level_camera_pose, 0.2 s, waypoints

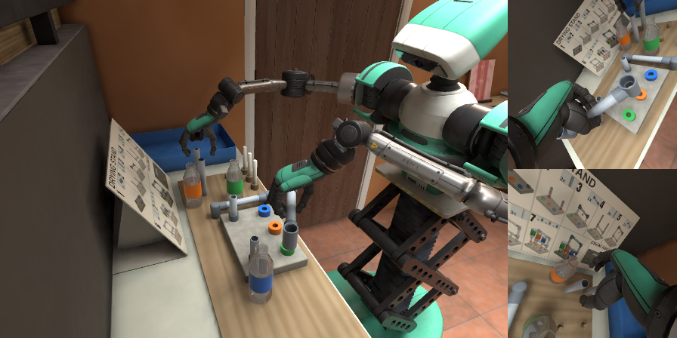R -168 459 882, 0 100 1, -100 0 0, 62, tips 15 8 124, 24 85 126, 7 85 125, -10 41 66, -21 39 60. L 86 426 554, 0 100 1, 98 0 -17, 17, tips 15 -30 124, 21 -62 125, 4 -62 125, -12 -61 122, -28 -59 109. Camera 639, 0 51 86, 100 -1 0
R458615471500600501400500500062t500500500i500500500m500500500r500500500l500500500 L521606388500600501598500483017t500500500i500500500m500500500r500500500l500500500

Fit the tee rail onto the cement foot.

Ri500500499r500500499l501500499 L514608398500600501600500501002t501485495i499507498m500503499r500502500
